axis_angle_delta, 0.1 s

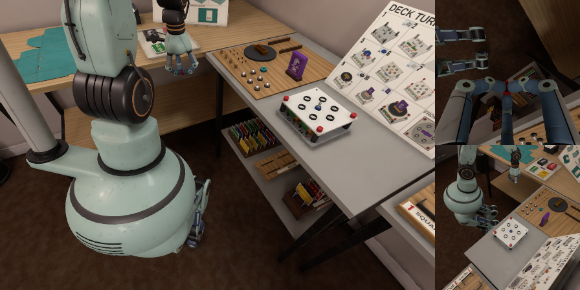R 320 2 841, 1 1 -100, 86 -50 0, 10, tips 0 -12 133, 9 4 133, -16 8 132. Base. Camera -350 -283 1278, 63 13 -77, 22 -98 2

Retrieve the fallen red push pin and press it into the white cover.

position: 0.0 0.0 1.8; rotation: -0.05 0.99 0.10 0.1; gripper: 0.0; thumb: 0.0 0.2 -0.2; index: -0.2 -0.1 -0.1; middle: 0.4 -0.2 -0.2
base: 0.0 0.0 0.0
